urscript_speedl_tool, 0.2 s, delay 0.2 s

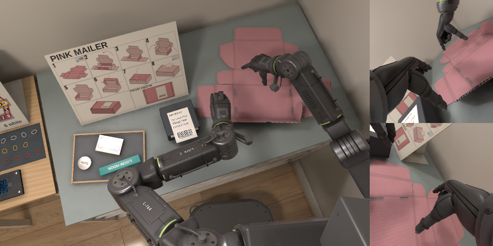R 251 983 488, 0 100 0, -76 0 65, 61, tips 13 -11 103, 13 89 104, 5 37 62, -8 34 56, -18 33 50. L 130 963 349, 1 94 34, -1 34 -94, 81, tips 12 11 103, 18 -87 105, 3 -90 105, -10 -90 102, -24 -88 86. Base. Camera 1888, 0 95 30, 100 0 0

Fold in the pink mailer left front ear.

speedl(in_tool([0.005, 0.002, -0.002, 0.00, 0.00, 0.00]), a=5) # right
rq_move(64) # right
set_thumb([0.000, 0.000, 0.000]) # right
set_index([0.000, 0.000, 0.000]) # right
set_middle([0.000, 0.000, 0.000]) # right
set_ring([0.000, 0.000, 0.000]) # right
set_little([0.000, 0.000, 0.000]) # right
speedl(in_tool([-0.005, 0.002, -0.001, 0.00, 0.00, 0.00]), a=5) # left
rq_move(0) # left
set_thumb([0.000, 0.000, 0.000]) # left
set_index([0.000, 0.000, 0.000]) # left
set_middle([0.000, 0.000, 0.000]) # left
set_ring([0.000, 0.000, 0.000]) # left
set_little([0.000, 0.000, 0.000]) # left
set_base([-0.030, 0.156, -0.52])
